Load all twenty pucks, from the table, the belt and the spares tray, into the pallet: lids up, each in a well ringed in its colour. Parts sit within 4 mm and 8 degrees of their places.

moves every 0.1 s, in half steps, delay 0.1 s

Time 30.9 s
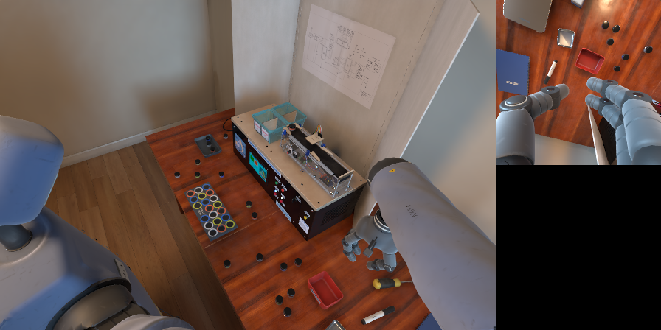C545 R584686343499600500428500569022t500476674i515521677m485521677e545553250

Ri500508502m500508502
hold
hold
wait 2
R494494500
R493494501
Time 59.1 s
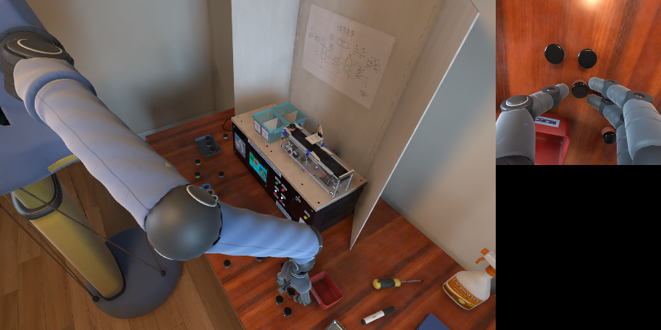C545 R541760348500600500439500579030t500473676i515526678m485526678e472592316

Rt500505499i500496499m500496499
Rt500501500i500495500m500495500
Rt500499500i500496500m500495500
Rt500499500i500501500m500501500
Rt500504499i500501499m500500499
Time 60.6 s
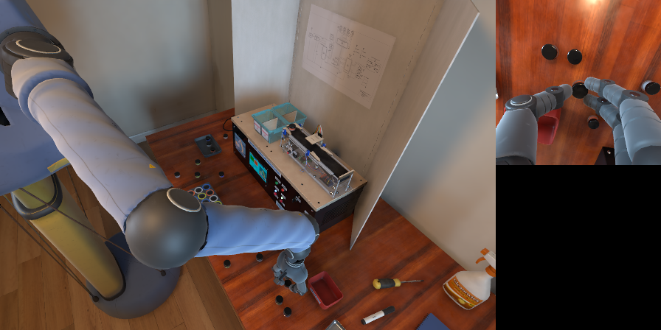C545 R535748354500600500434500575018t500479676i515519678m485519678e466587310

R424498575500480502500
R422500575500480500500
R422498575500482500500
R420496575502482502500
R422496577502480502500
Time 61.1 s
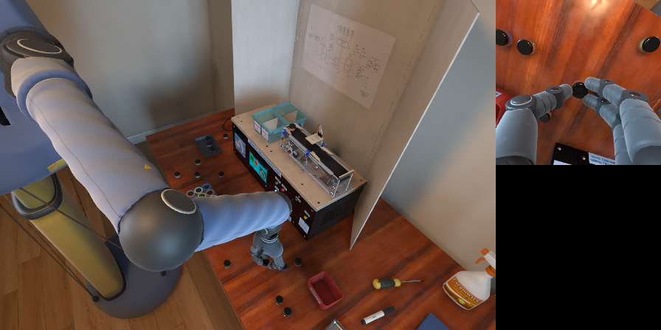C545 R516747373501600499422501562018t500479676i515519678m485519678e466587309

R424496577500480500500e520510519
R424498577500480500500e525510525
R424498575500480500500
R420498575500482502500
R420498575502482502500
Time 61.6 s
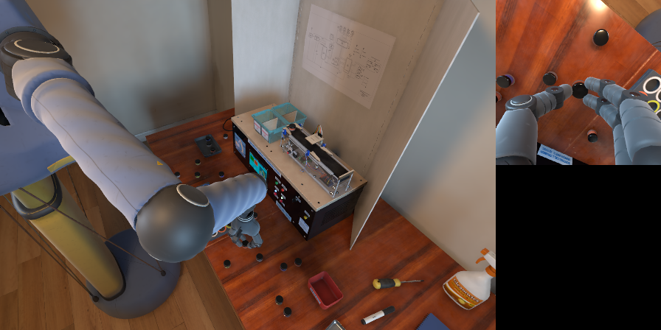C545 R496747393501600499412501547018t500479676i515519678m485519678e471590314

R422498575502480502500
R424500573500480500500
R428508572500482500500e538528551
R445516555500488502500
R467524534
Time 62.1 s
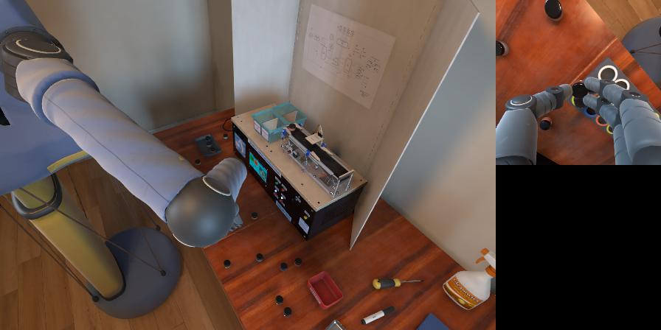C545 R476748412500600500405500531018t500479676i515519678m485519678e479597325

R484522512
R494510503502500500500
R496498500
hold
hold
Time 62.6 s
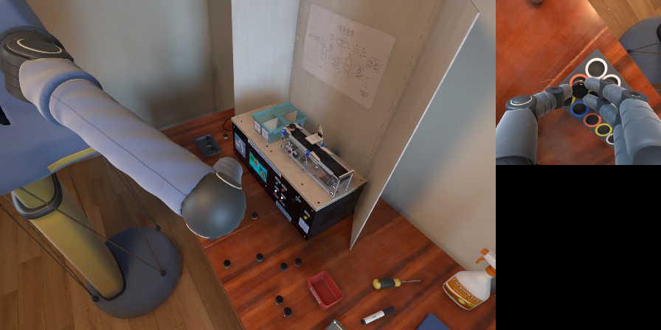C545 R472752417499600500404499529018t500479676i515519678m485519678e482600330

R498500500
R496504499
R496508499
R496508499
R498508500
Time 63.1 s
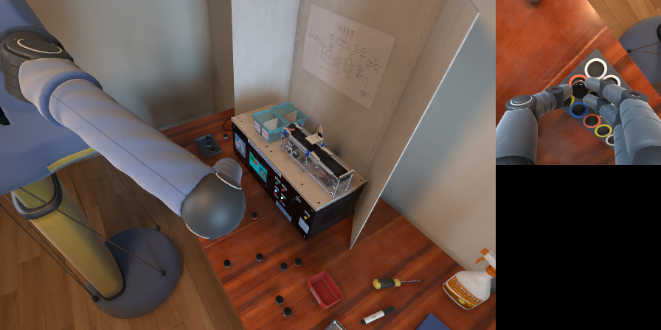C545 R472754417499600500404499529018t500479676i515519678m485519678e482601330

R498508500
R498510500500500498500
R498510500
R498508502
hold
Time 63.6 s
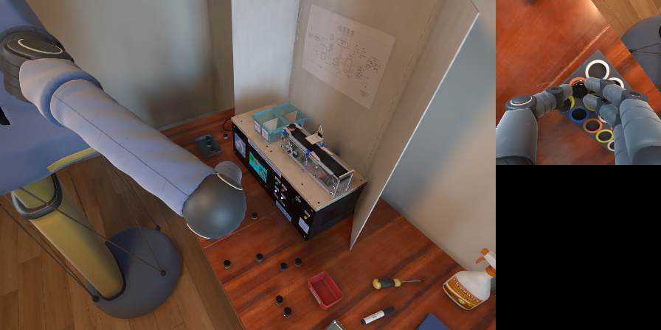C545 R472757416500600500404500529018t500479676i515519678m485519678e483602331

hold
R498498500
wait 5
Rt500503499i500497499m500497499
Rt500501500i500499500m500499500
R496496499t500498500i500502500m500502500
Rt500497500i500503500m500503500
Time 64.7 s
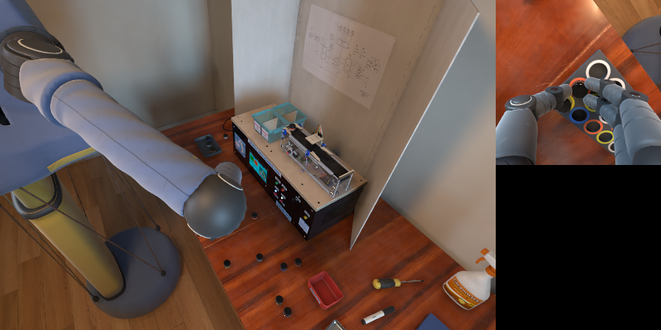C545 R472757416500600500404500529019t500478676i515519678m485520678e483602331

Rt500496500i500504500m500504500
R498498502
Ri500503500m500503500
Ri500503500m500503500
Rm500502500
Ri500501500
R498488500
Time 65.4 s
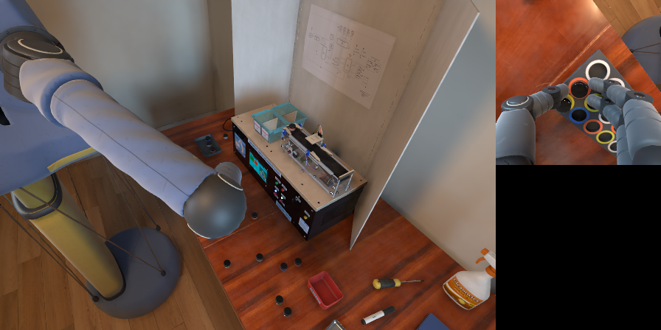C545 R472757416500600500404500529029t500474676i515525678m485525678e483602331

R498472500
R511458489t500499500
R534448470
R554456452498498500500
R570476440i500501500
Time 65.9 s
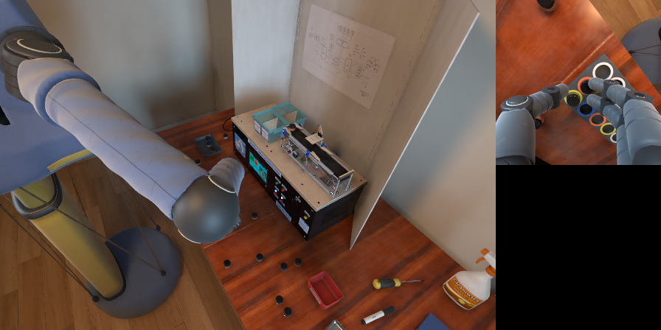C545 R477749412500600500404500529030t500473676i515525678m485526678e480598325

R578492437500498500500
R579496435500498500500
R579496433
R579496433500498500500
R577502435
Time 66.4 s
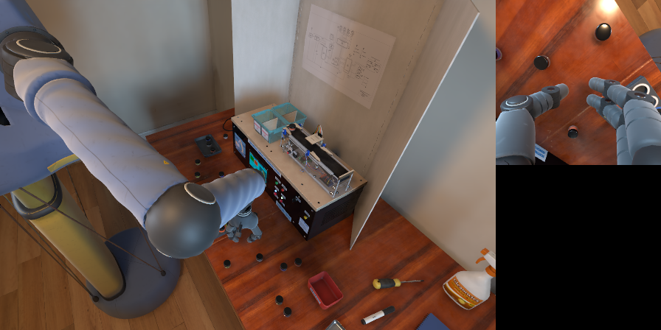C545 R498747395499600500404499527031t500473676i515526678m485526678e472591316

R574508439500498498500
R558518453
R532526474e512506514
R509522489
R502508498
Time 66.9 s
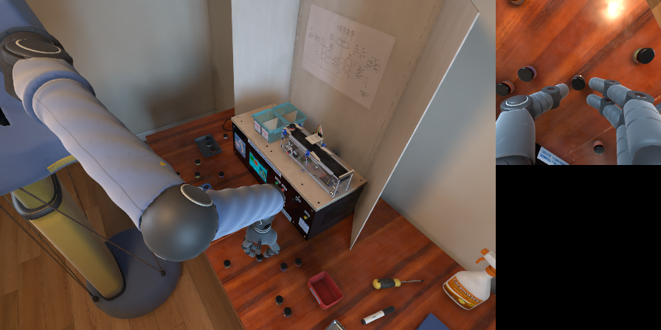C545 R513752383499600501403499525031t500473676i515526678m485526678e471591315

hold
hold
hold
hold
R496510501
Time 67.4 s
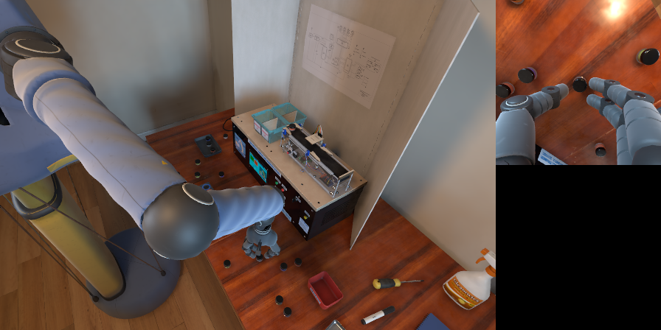C545 R513753383500600500403500526031t500473676i515526678m485526678e471591315

R496522501
R498528502
R500526502
R498514500
hold
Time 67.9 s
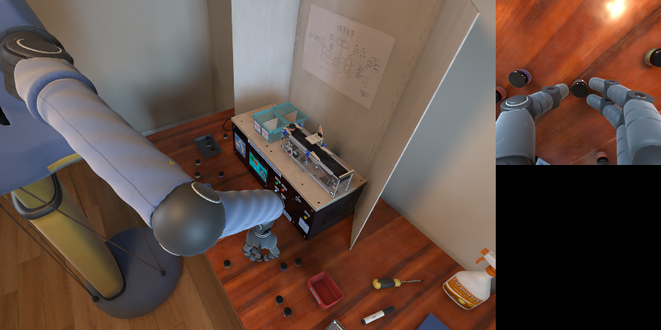C545 R513759383500600500403499526031t500473676i515526678m485526678e474593318

hold
R498498502
R498498502t500504500i500497500m500496500
Rt500511500i500489500m500489500
Ri500489500
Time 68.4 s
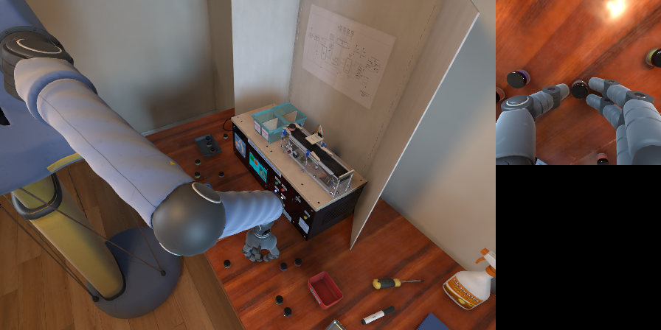C545 R513760383500600500403500526027t500475676i515525678m485524678e474594318

Rt500503499i500498499m500498499
Rt500504498i500499499m500497498
Rt500504497
R498494500t500506498i500496499m500495499
R496478501
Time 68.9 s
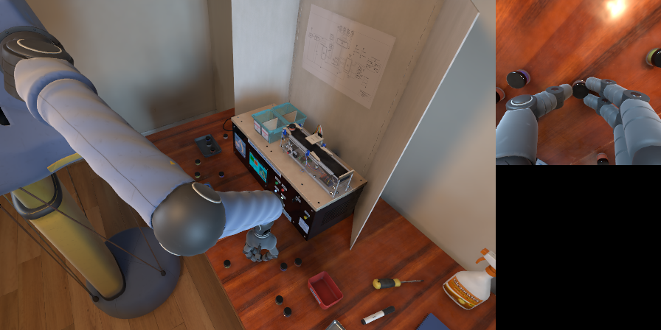C545 R513760383500600500403500526019t500479676i515521678m485520678e474594318

R492460503t500505499
R470442514
R446436527498498500500
R422454545
R407480553t500506498i500495499m500494498
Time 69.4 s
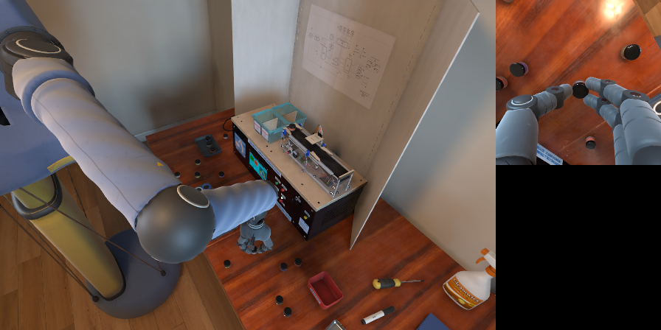C545 R505748387501600500403501525019t500479676i515520678m485520678e470590313

R400496556t500507498m500493498
R400500556t500506498m500494498
R398500556t500505498i500497499m500495498e520512521
R398498554502498502500
R402500554
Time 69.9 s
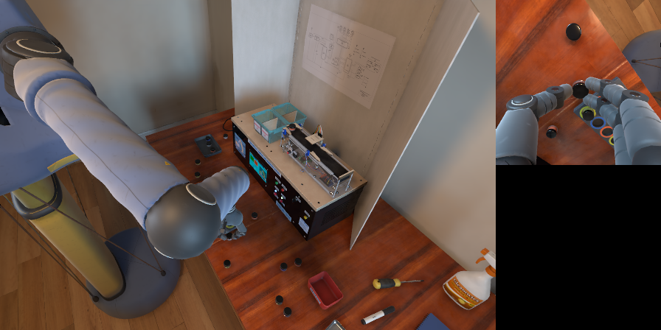C545 R480747402501600500403501525018t500479676i515520678m485519678e472592316

R407508549
R435518536
R463526520
R485518506
hold
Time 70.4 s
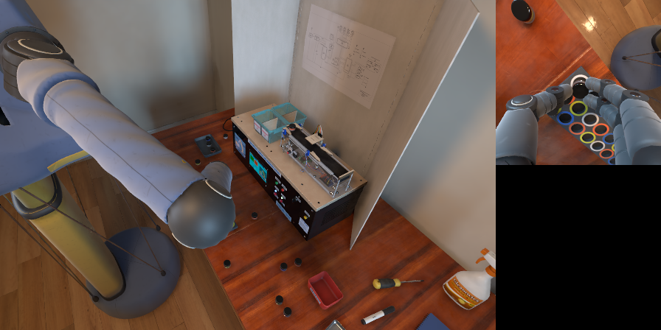C545 R463752411500600500403500524018t500479676i515520678m485520678e478599324

hold
R498496502
hold
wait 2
R498500502
R500504502
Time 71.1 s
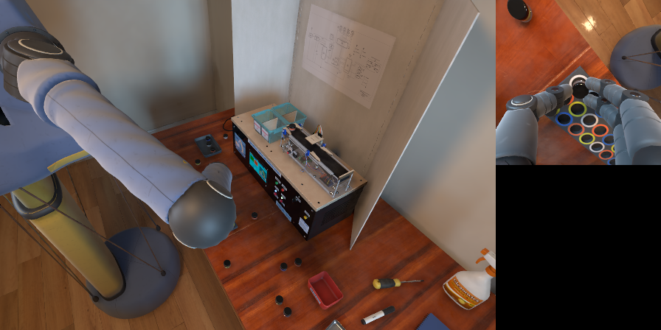C545 R463752411499600500403499524018t500479676i515520678m485520678e478599324

R500508502
R500510502
R498510502
R498508500
R498508500
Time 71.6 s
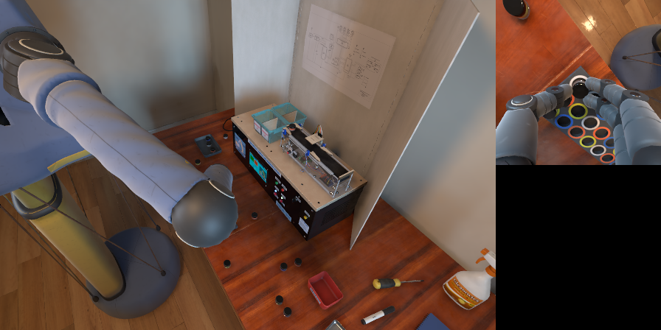C545 R463755411499600500403499524018t500479676i515520678m485520678e479601325

R498508500
R496510499
R496508499
R498504502
R498498500t500506498i500495498
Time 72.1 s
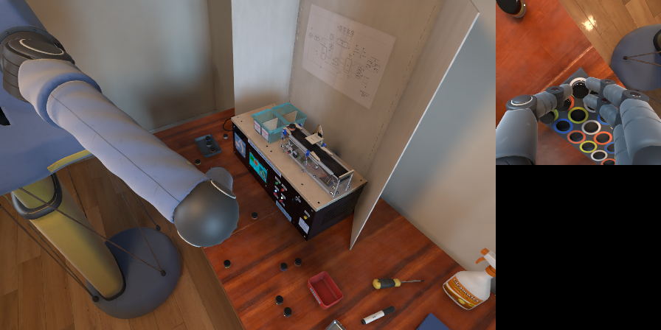C545 R463757411499600500403499524018t500479676i515520678m485520678e479602326

hold
hold
R498496502i500496499
hold
hold
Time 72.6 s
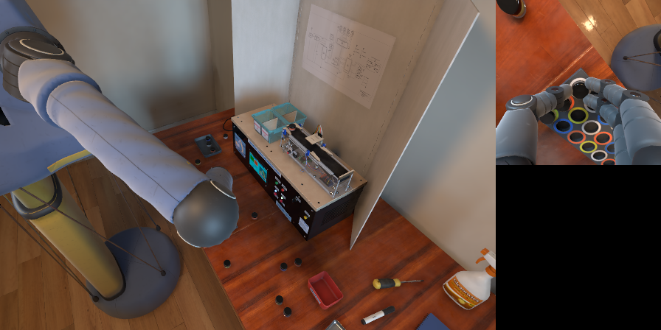C545 R463757411499600500403499524018t500479676i515520678m485520678e479602326

Rt500504499i500497499m500497499
Rt500501500i500499500m500499500
Rt500499500i500501500m500501500
Rt500498500i500503500m500503500
Rt500496500i500504500m500504500
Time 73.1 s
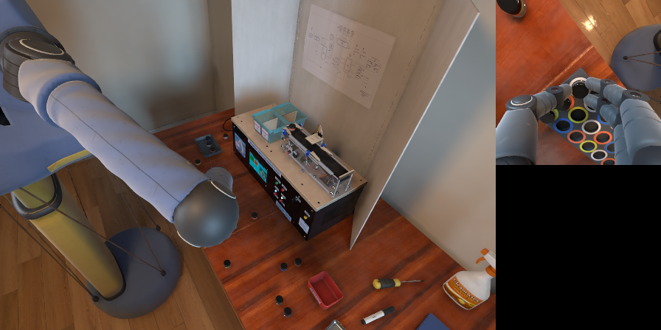C545 R463757411499600500403499524020t500478677i515521678m485520678e479602326

Ri500504500m500504500
Rt500497500m500503500
Rm500502500
hold
Rt500499500i500501500
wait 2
R498490500
R498472500
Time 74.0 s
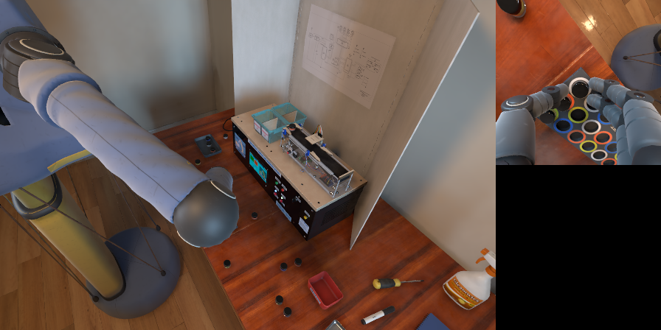C545 R463757411499600500403499524030t500473677i515526678m485526678e479602326

R509458489500496498500
R531452464500486498500
R552458438498478500500
R566474424498474500500
R575490419500472500500
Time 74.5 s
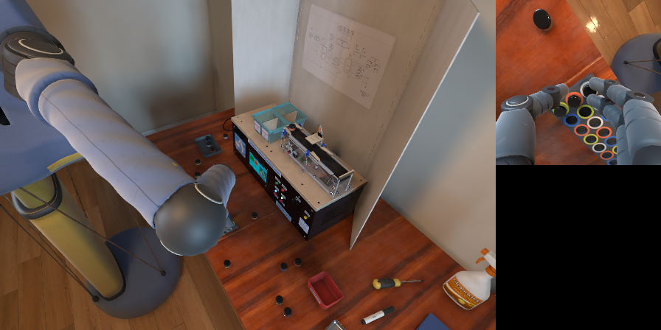C545 R470748404500600500401500515031t500473677i515526678m485526678e473594317

R575498419500472500500
R575498417500472500500
R575496417500472498500
R575496417498474498500
R575496417498474498500
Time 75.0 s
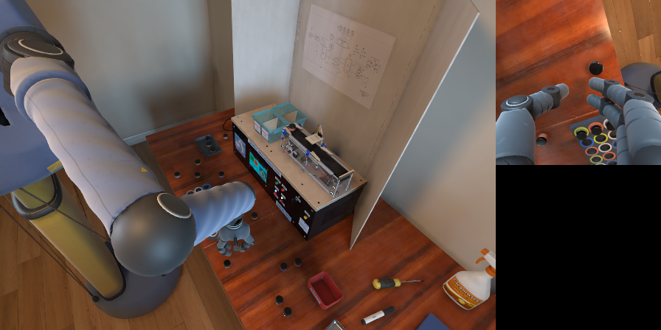C545 R490747382499600501401499489031t500473677i515526678m485526678e463586306

R575496417500474498500
R575496417500472500500
R573496416498472500500
R575496417498472498500
R573496417498474498500
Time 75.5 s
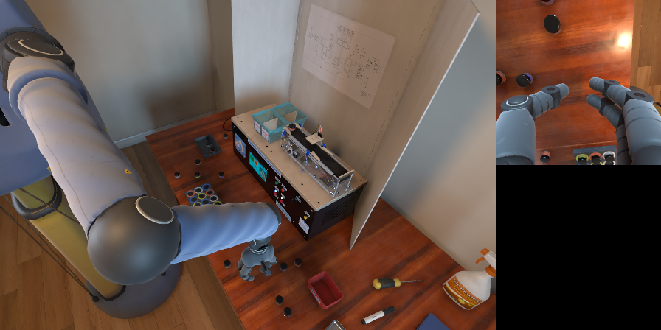C545 R510747360499600500406499465031t500473677i515526678m485526678e459583303

R573496418500474498500
R573498420500474498500
R573506420498474498500
R561514431498478498500
R538524456498488498500
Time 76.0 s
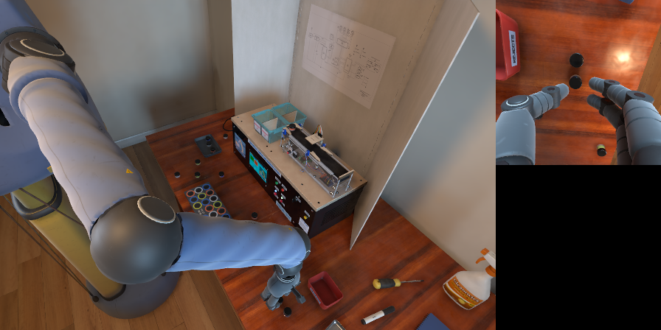C545 R530748338499600501418500443031t500473677i515526678m485526678e460584304

R514526482
hold
R498500500
hold
hold
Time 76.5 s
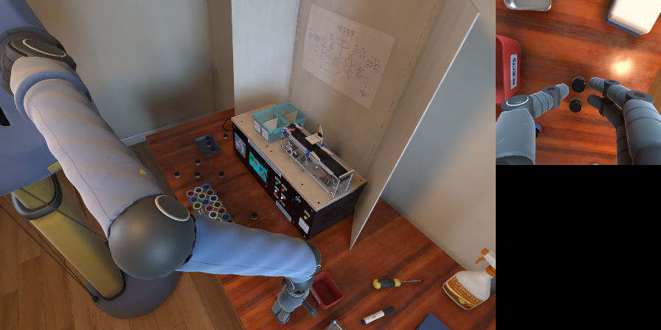C545 R536753332500600500421500439031t500473677i515526678m485526678e463587306

R498510504
R497522506
R498528504
R498524500
R496514499
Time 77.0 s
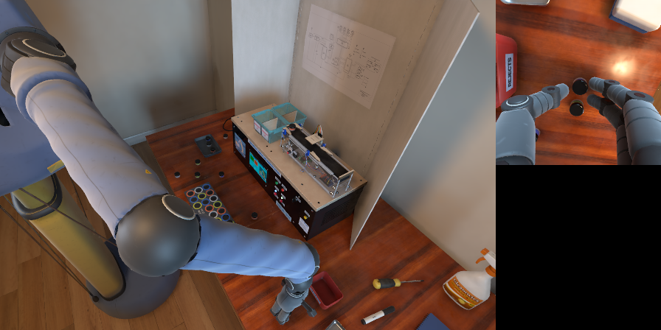C545 R536757333500600500421500439031t500473677i515526678m485526678e465589308

hold
hold
hold
Rt500504500i500496500m500495500
Rt500511500i500489500m500489500
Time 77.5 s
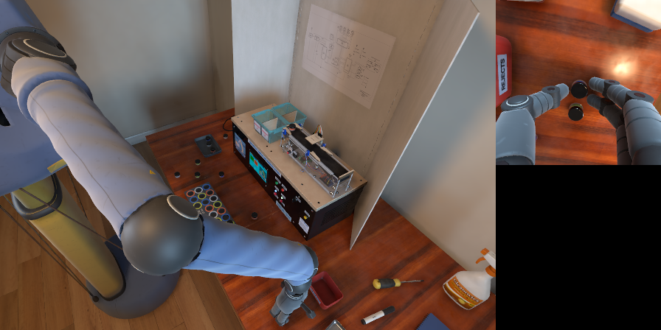C545 R536760332500600500421500439031t500473677i515526678m485526678e465590309

Rt500503499i500498499m500497499
Rt500502500i500498500m500497500
Rt500503499i500498499m500497499
Rt500507498i500495499m500495499
Rt500509497i500493498m500493498
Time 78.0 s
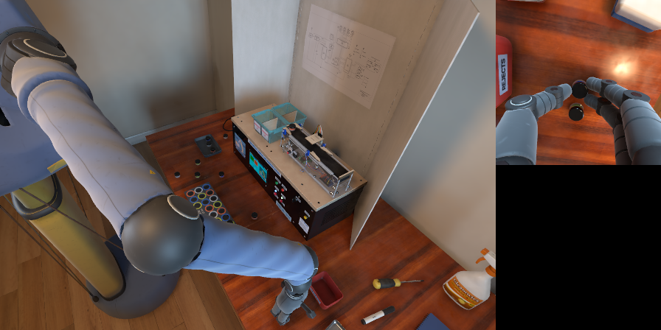C545 R536760333500600500421500439020t500478677i515521678m485520678e465590309

hold
R498494502
R498478502
R495460505
R481442526500510500500
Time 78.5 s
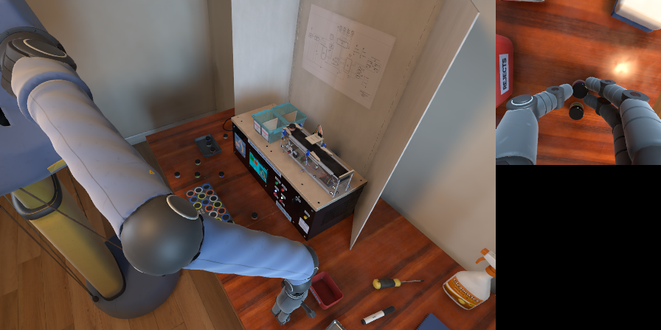C545 R536758333500600500421500439018t500479676i515520678m485520678e465590309

R465436550500520500500
R452454575500524500500
R442478589500524502500
R439496597502524502500
R439500597502526502500
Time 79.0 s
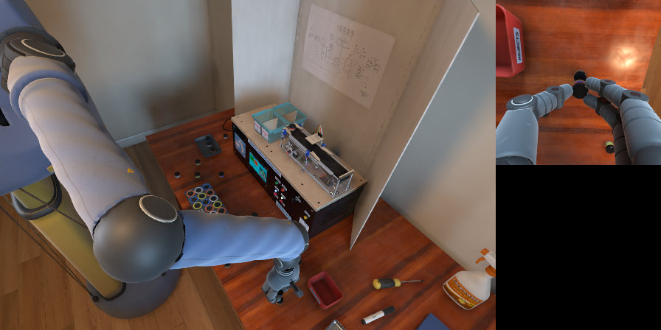C545 R527747347501600499412500452018t500479676i515520678m485519678e460584304

R440498595500526500500
R437496597500526500500
R438496595502526502500
R437498597502526502500
R439498597502524500500
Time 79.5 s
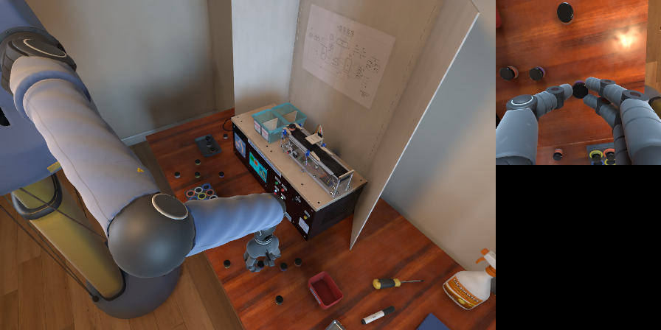C545 R511747372500600500403500475018t500479676i515520678m485519678e463587307

R440498595500526500500e532522532
R440498595500526502500
R439496599500526500500
R437498597500526500500
R440498595502526502500
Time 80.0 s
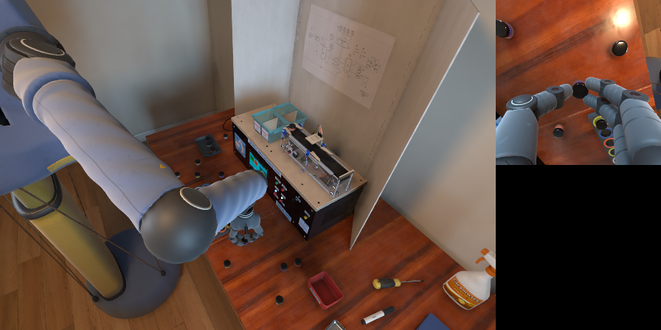C545 R496747398500600500400500498018t500479676i515520678m485519678e472593315

R437498597502526502500
R437498597500524502500
R440502593500524500500e542540566
R447510586500522500500
R462520562500514500500
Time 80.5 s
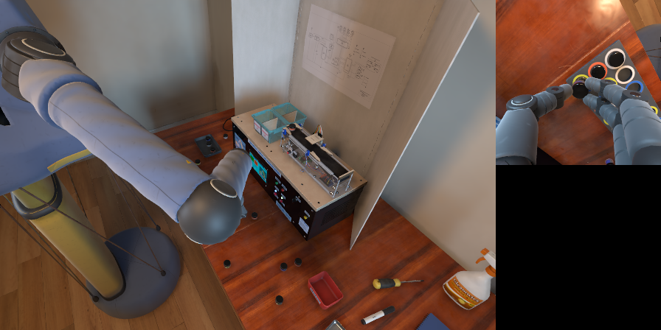C545 R481748423500600500402500521018t500479676i515520678m485519678e482604330

R478526529
R491518509
hold
hold
hold
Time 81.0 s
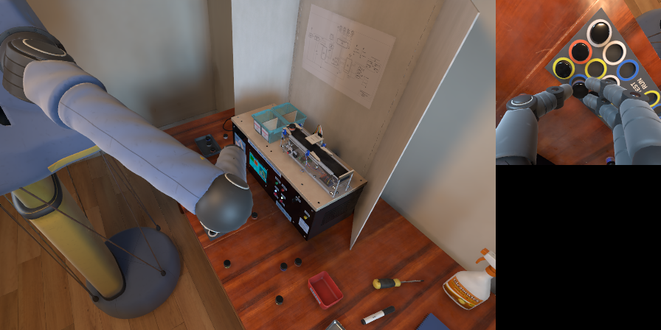C545 R476752431500600500404500527018t500479676i515520678m485519678e486610338

R498498502
R498502500
R498506500
R498508500
R498508500
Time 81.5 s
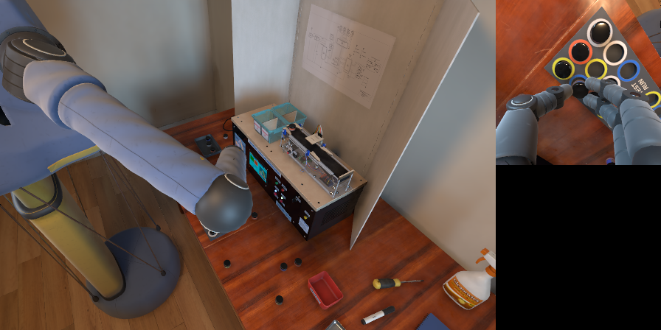C545 R476754431500600500404500527018t500479676i515520678m485519678e486611338

R498508500
R498508500
R498510500
R498510500
R498506502
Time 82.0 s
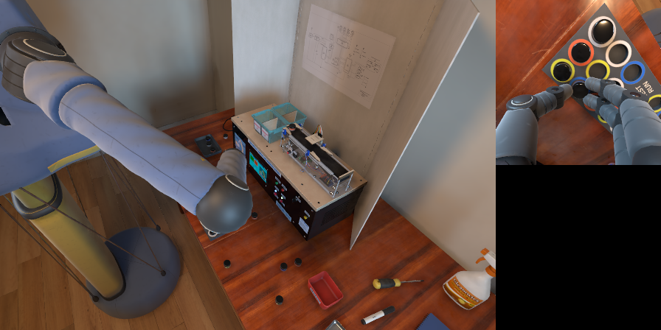C545 R476757431500600500404500527018t500479676i515520678m485519678e486612339

R498502502
R498496500
hold
hold
R496498501
hold
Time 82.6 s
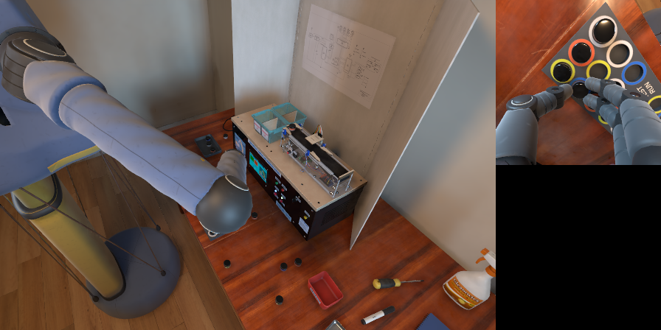C545 R476757431500600500404500527018t500479676i515520678m485519678e486612339

hold
hold
Rt500504499i500496499m500496499
Rt500501500i500499500m500499500
Rt500499500i500501500m500501500
Rt500498500i500503500m500503500
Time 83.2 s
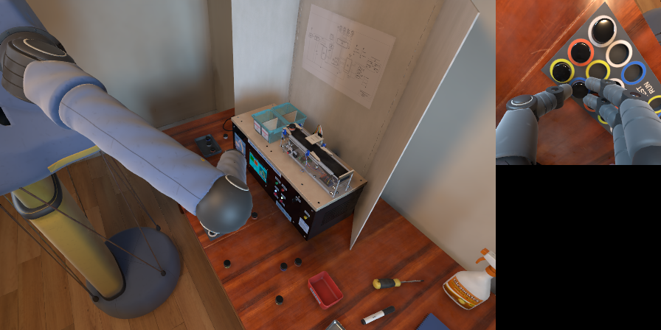C545 R476757431500600500404500527019t500478677i515520678m485520678e486612339

Rt500497500i500504500m500504500
Rt500495500i500505500m500506500
Rt500495500i500503500m500506500
Rt500495500m500505500
Rt500498500
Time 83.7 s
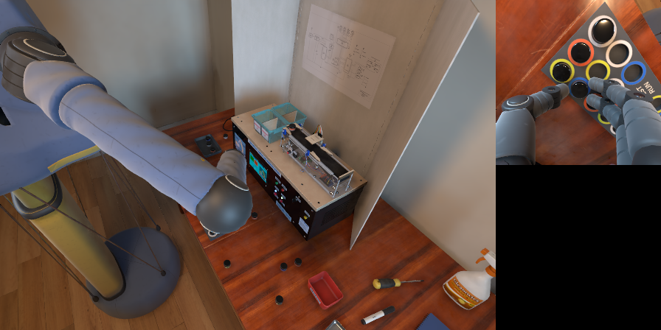C545 R476757431500600500404500527031t500473677i515525678m485526678e486612339

Rt500501500m500502500
Rt500501500
hold
R498490500
R498474500m500499500
R506458487
R523450459m500498500
R539456432
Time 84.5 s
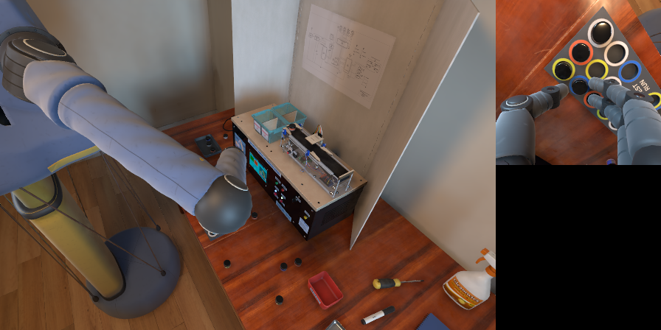C545 R476753430500600500404500527032t500472677i515526678m485528678e485610337

R549472415
R554488408
R554496406
R556498406
R556498406
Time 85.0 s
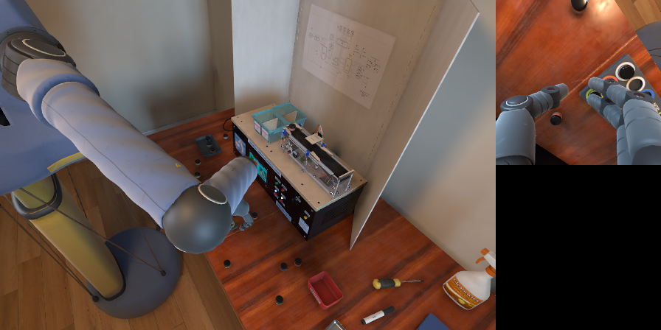C545 R489747408500600500404500527031t500472677i515526678m485526678e475598320

R554496406500498498500
R553496404
R554496406
R554496404
R556496404
